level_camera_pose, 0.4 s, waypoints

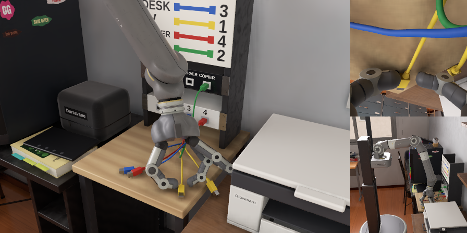R 21 488 631, 15 90 -41, 98 -9 17, 19, tips 0 -23 157, 30 125 157, 0 20 160, -30 125 157. Camera 495, 0 44 90, 100 0 0
R505622408515590459598491517019t500500500i500500500m500500500r500500500

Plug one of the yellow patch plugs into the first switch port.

R505622408515590459598491517007t500504501m500492500
